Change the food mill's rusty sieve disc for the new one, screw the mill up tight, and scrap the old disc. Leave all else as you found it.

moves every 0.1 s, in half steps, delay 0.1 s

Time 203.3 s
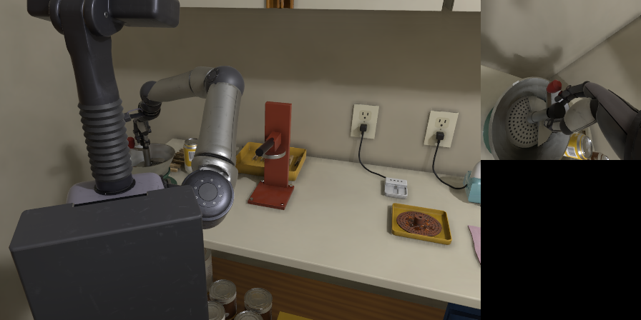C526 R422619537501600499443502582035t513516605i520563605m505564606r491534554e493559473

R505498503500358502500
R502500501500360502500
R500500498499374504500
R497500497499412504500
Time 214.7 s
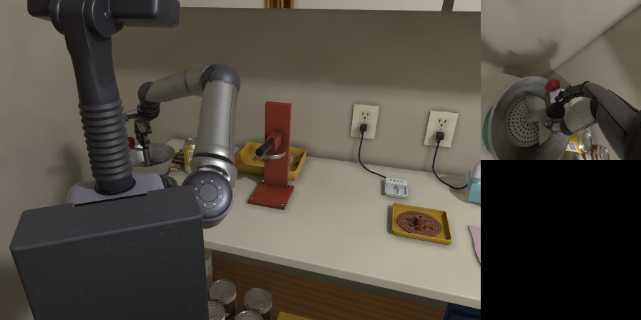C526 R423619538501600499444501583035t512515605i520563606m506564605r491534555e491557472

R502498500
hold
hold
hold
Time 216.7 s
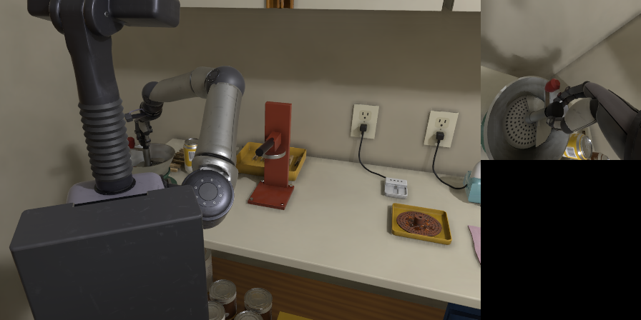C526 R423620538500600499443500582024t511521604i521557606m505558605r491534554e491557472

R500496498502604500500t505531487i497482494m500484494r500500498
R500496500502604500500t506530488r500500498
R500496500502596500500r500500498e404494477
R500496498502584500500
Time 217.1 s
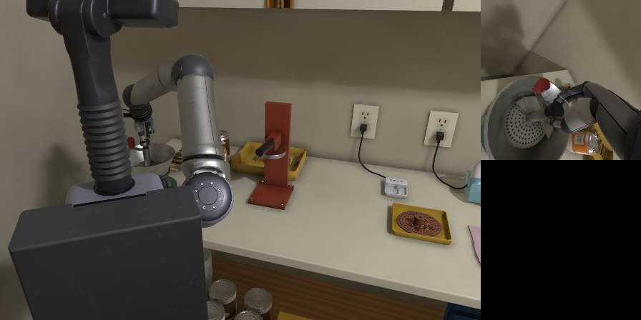C526 R423620538500600499495501600023t511522604i520557605m505558605r491534551e475549465

R500498498502568500500t506531487r500501498
R501496498500556500500
R501496498500540498500
R503496497500526498500t511531487m499483493r500501498
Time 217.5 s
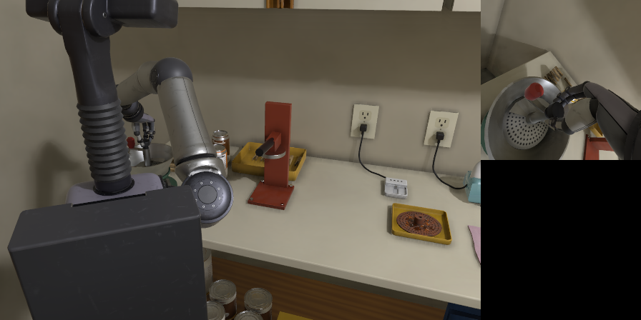C526 R422620539500600500538500592022t507522604i521556605m506558605r491535549e463550463

R501498498500492500500
hold
Rt513531487
hold
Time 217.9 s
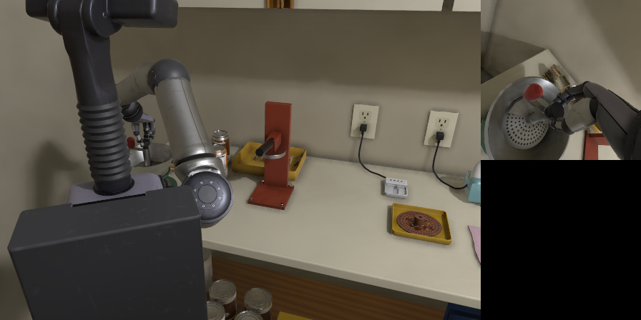C526 R423620539500600500538500592023t508521604i521556605m506558605r491536547e462551463

hold
R501498496500508500500t512533486
R501496496500516500500t512534485i497482494
R500496498500524500500
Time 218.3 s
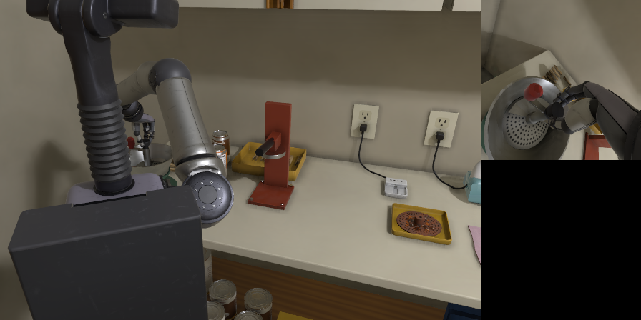C526 R423620539500600500539500592023t509521604i521556605m506558605r491536547e462551463

R500496498500528500500
R500496498502528500500t513534484i496482493m499482492
R499498496502528500500
hold
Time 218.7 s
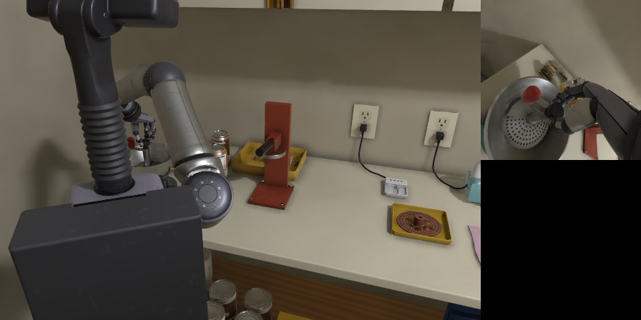C526 R423620539500600500551500586022t508521604i522555605m506558605r491536547e459552463

R499496496500512500500t515534484
hold
hold
hold
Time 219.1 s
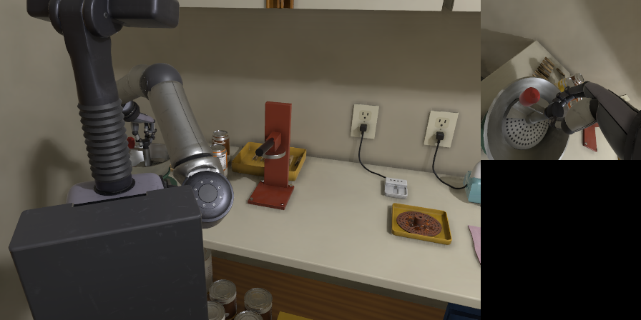C526 R423620539500600500556500583022t509521604i522555606m507558605r491536547e457553463

Rt516534484
hold
hold
R499494496t515535483i495481492
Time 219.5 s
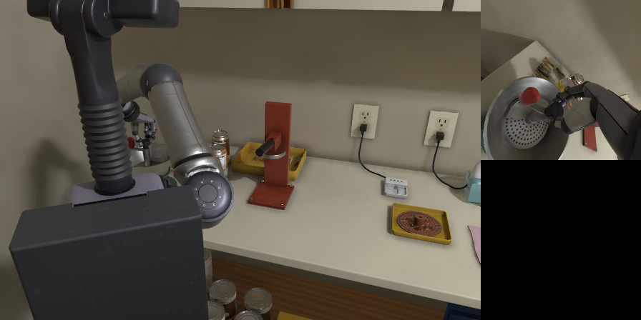C526 R423620538500600500556500583023t510521604i521556606m507558605r491536547e457553463

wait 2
Rt513527489i497485495m498486494
Rt505510498i499495499m499495499
Rt500499500i500501500m500501500
Rt500498500i500502500m501502500
Rt501497500i500503500m501503500
R500498498500502500500t501496500i500504500m500503500
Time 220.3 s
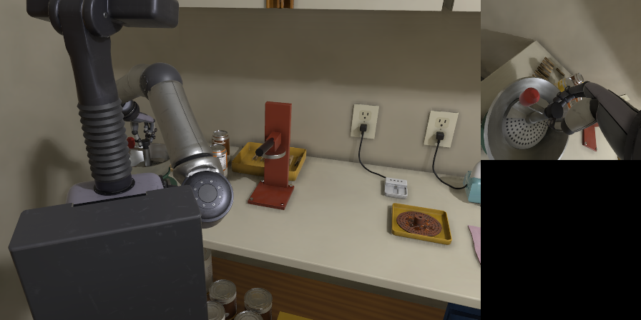C526 R423619538500600500556500583028t509519604i522559606m507561606r491536547e457553463

R500498498t502490500i499511499m500510499r500499504
Rt502492500i498509499m499507499
Rt502496500i498505500m499503500r500499505
Rm499499500r500499504
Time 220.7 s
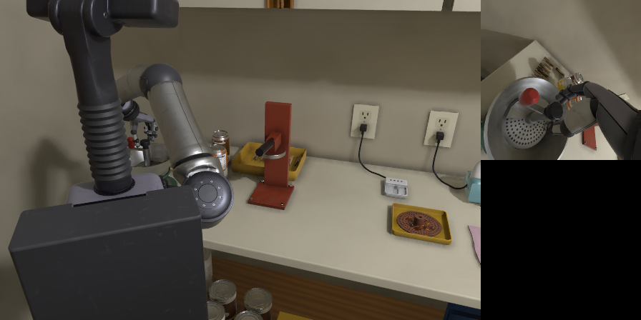C526 R423619538500600500557500582045t511511604i521568605m506569605r491535551e457553463

R500496498i500499500r500499504
R500482498
R500466498
R501454496503496505500
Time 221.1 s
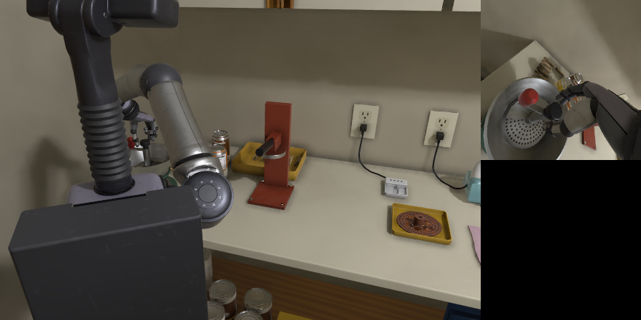C526 R423618538500600500557500582044t512511604i520567605m506568605r491534555e457553463

R502452493504492509500e530474488
R506458490507488513500
R509462487508484517500
R511466479509482520500
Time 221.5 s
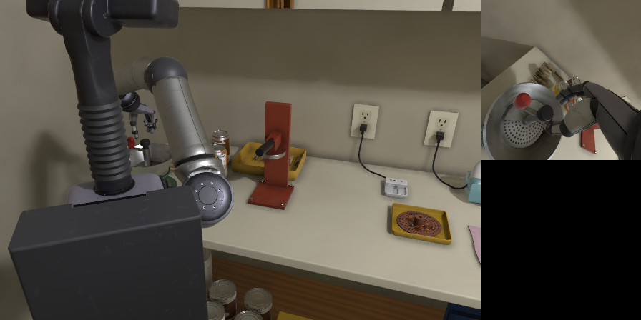C526 R423611538495600503553501585044t512511604i520567605m506568605r491534555e461550461

R515468469510480522500
R522468455513478526500
R527468444513476528500
R533472432513474528500
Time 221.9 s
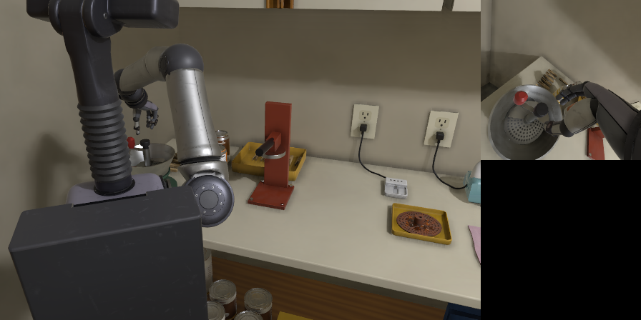C526 R425607534484599507545501589044t512511604i520567605m506568605r491534555e470542456

R534478428513476526500e591458434
R534484428510478522500
R531488433507482519500
R525492442506486515500
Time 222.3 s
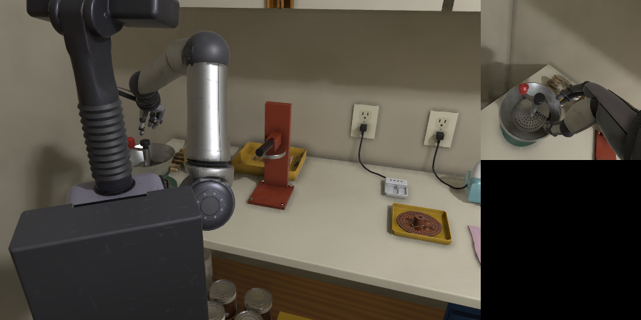C526 R431602523467594511531500595044t512511604i520567605m506568605r491534555e484535445

R519494454505490511500e555494466
R511496470504494507500e541500484
R504498484501496504500e528504495
Re512502499
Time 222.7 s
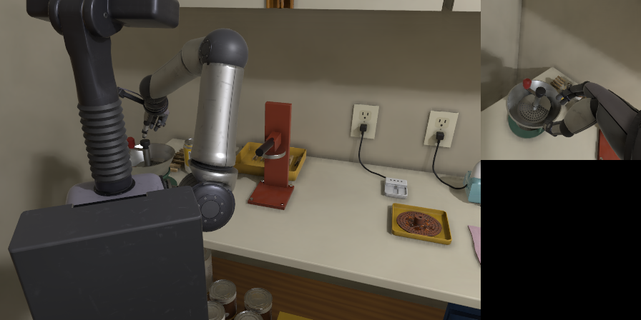C526 R434601516461591511526499597044t512511604i520567605m506568605r491534555e493533439

hold
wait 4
R498500500
R500502500
hold
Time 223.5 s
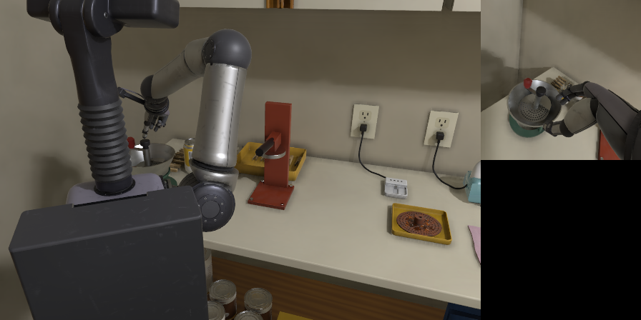C526 R434601516460591511525500597044t512511604i520567605m506568605r491534555e494533439

R500502500
hold
hold
hold
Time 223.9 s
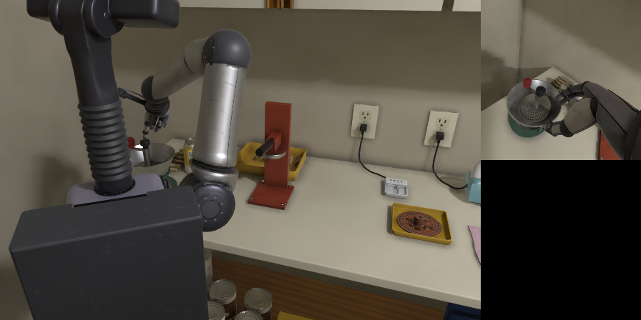C526 R434602516460591511525500597044t512511604i520567605m506568605r491534555e494533439

hold
hold
hold
hold
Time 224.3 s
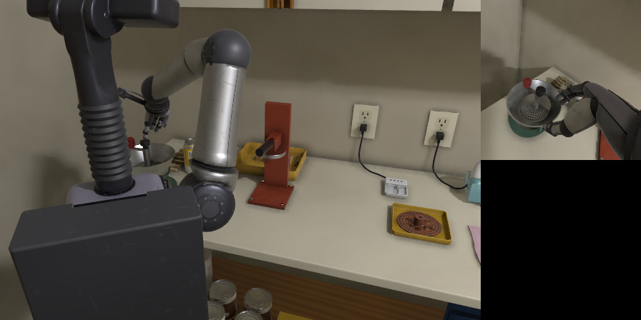C526 R434602516460591511525500597044t512511604i520567605m506568605r491534555e494533439

hold
hold
hold
hold
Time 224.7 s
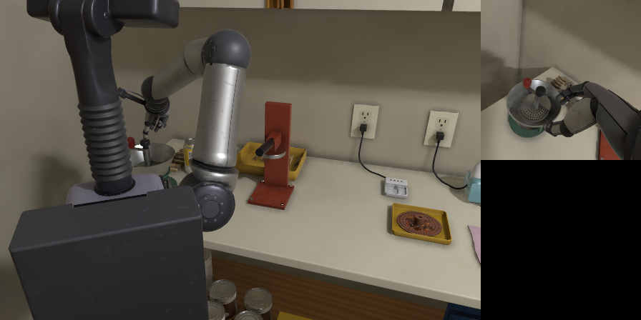C526 R434602516460591511525500597044t512511604i520567605m506568605r491534555e494533439

done
